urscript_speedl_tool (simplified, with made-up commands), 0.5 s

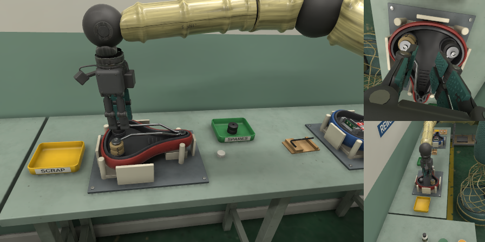R -143 365 540, 6 100 -1, 0 1 100, 34. Camera 511, 3 56 83, 100 -5 0

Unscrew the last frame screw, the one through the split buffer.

speedl(in_tool([0.004, -0.057, -0.003, 0.13, -0.01, 1.90]), a=5)
rq_move(178)
